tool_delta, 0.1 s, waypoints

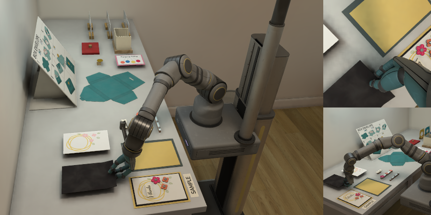R -103 871 822, -78 59 -18, 58 80 13, 0, tips 13 33 104, 17 41 104, 3 43 104. Base. Camera 900, 4 58 81, 100 -7 0

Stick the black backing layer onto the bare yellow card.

R500492497499500500501t506538474i499479487m502489494 B500500500
